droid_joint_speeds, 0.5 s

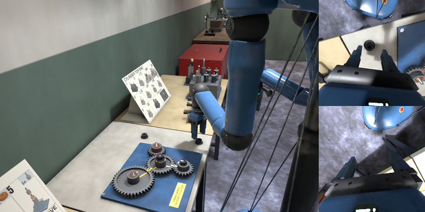R joints 0 -29 138 0 -109 0, 251 -215 108, 0 0 -100, 0 100 0, 94. L joints -26 -8 113 0 -105 31, 350 86 58, 0 0 -100, -9 100 0, 56. Torso joints 756. Base. Camera -303 866 697, 70 -57 -43, -65 -76 -4

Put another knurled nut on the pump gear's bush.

[0.00, 0.00, 0.00, 0.00, 0.00, 0.00, 0.00, -0.04, 0.01, -0.09, 0.00, 0.07, 0.30, 0.40, 0.000, 0.000, 0.000, 0.000]
